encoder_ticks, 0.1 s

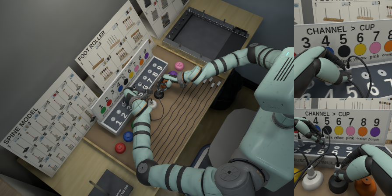R joints 34 40 -52 101 17 -45 117, 520 -69 67, 23 68 -70, 97 -24 8, 1, tips 13 30 105, 13 49 105, 6 38 52. L joints 60 32 -69 76 26 -35 120, 620 9 90, 20 -67 -72, -98 -20 -8, 1, tips 13 -30 104, 13 -50 106, 6 -38 54. Torso joints 277. Base. Camera 161 461 1273, 29 -34 -90, -83 -56 -5
2434,2499,1456,3200,2243,1539,3380,1,13,30,105,13,49,105,6,38,52,2728,2409,1267,2908,2339,1655,3418,1,13,-30,104,13,-50,106,6,-38,54,277,0,0,2048

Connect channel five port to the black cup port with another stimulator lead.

2433,2495,1455,3191,2239,1544,3378,0,15,47,98,16,33,98,6,37,53,2726,2406,1267,2900,2336,1660,3416,0,14,-38,102,14,-41,103,6,-38,54,277,0,0,2048
